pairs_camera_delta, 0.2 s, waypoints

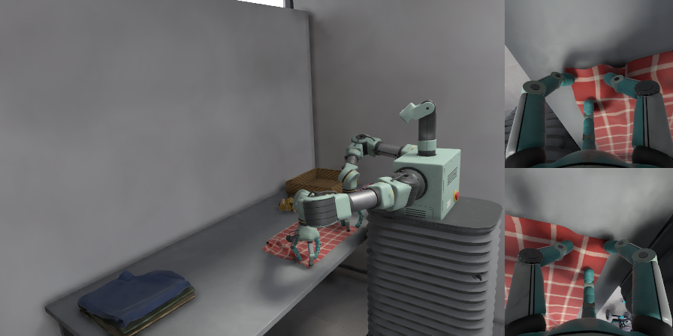R 452 268 1698, 8 97 23, 59 14 -80, 54, tips 0 -35 147, 30 17 146, -30 17 146. L 218 355 1427, 8 97 24, -91 -2 41, 51, tips 0 34 146, 28 -17 146, -29 -17 146. Base. Camera 1492, -8 -97 -24

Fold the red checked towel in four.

R: position x=+2 y=+1 z=+1 rotation rx=+0.0 ry=+0.1 rz=-0.2 grip=+5 thumb thumb_x=+0 thumb_y=-1 thumb_z=+0 index index_x=+4 index_y=+2 index_z=+1 middle middle_x=-2 middle_y=+1 middle_z=+1 | L: position x=-3 y=+2 z=-3 rotation rx=-0.2 ry=+0.0 rz=-0.1 grip=+12 thumb thumb_x=+0 thumb_y=+5 thumb_z=+1 index index_x=+7 index_y=-4 index_z=+2 middle middle_x=-5 middle_y=-3 middle_z=+1 | base forward=+0 left=+0 turn_left=+0.0
